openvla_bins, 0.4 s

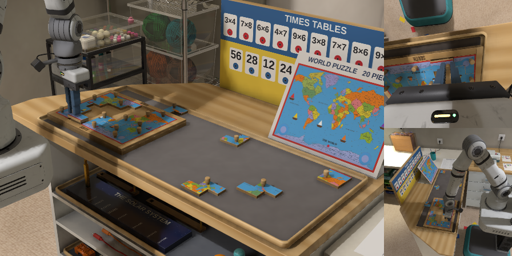R -315 -50 1507, 0 90 43, -70 -31 65, 10. Base. Camera 667, 0 -90 -44

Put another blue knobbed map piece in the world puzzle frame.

128 133 130 128 128 128 15 128 128 128
